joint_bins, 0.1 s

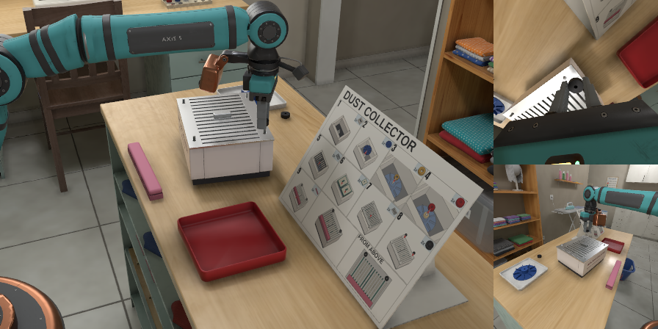R joints 36 19 69 0 92 -160, 702 -459 164, 0 0 -100, -83 -56 0, 27. Camera -144 -1241 775, 60 59 -54, 70 -71 1

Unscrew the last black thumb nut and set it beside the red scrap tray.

134 125 135 128 124 147 1
